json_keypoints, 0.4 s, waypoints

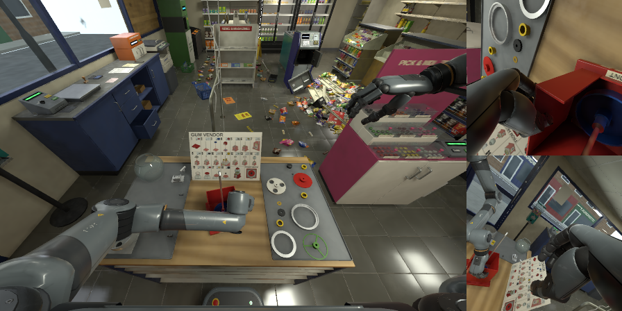R 518 -360 573, 8 39 -92, 18 90 40, 33, tips 17 22 124, 26 71 125, 6 71 125, -13 40 67. L 489 -22 120, 57 42 -71, -4 87 49, 0, tips 17 -41 123, 25 -59 124, 6 -52 124, -13 -52 121. Base. Head 0 46. Camera 132 0 811, 70 0 -72, 0 -100 0
{"right": {"points": [508.1, -406.9, 682.7, 513.6, -383.8, 562.1, 522.9, -336.5, 583.1], "thumb": [16.7, 22.0, 123.9], "index": [25.7, 71.3, 125.0], "middle": [5.6, 70.8, 124.9], "ring": [-13.1, 39.8, 67.0]}, "left": {"points": [420.7, -72.4, 205.1, 488.3, -12.8, 125.2, 489.1, -30.2, 115.4], "thumb": [17.1, -40.6, 122.8], "index": [24.6, -59.5, 124.0], "middle": [5.6, -52.2, 124.2], "ring": [-13.0, -51.8, 120.5]}, "base": [0.0, 0.0, 0.000], "head": [0.000, 0.802]}

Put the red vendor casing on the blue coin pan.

{"right": {"points": [507.4, -406.6, 683.0, 513.0, -383.5, 562.5, 522.2, -336.2, 583.4], "thumb": [16.5, 21.5, 123.6], "index": [25.9, 71.8, 124.8], "middle": [5.6, 70.6, 124.8], "ring": [-13.1, 39.8, 67.5]}, "left": {"points": [419.6, -67.4, 206.2, 488.0, -8.9, 126.2, 488.8, -26.4, 116.6], "thumb": [15.7, -68.9, 107.8], "index": [23.6, -41.5, 116.9], "middle": [5.6, -38.2, 115.4], "ring": [-12.5, -51.8, 120.5]}}
